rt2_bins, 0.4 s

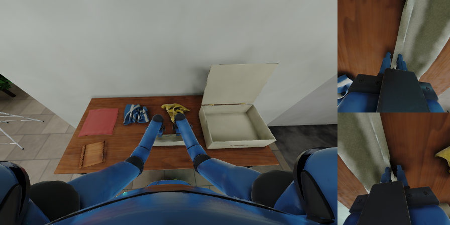R 524 -97 14, 0 0 -100, 100 0 0, 20. L 519 52 14, 0 0 -100, -100 0 0, 20. Base. Camera 104 -3 874, 60 -2 -80, -4 -100 0

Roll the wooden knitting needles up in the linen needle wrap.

0 128 128 125 128 128 128 201 128 128 125 128 128 128 200 128 128 128
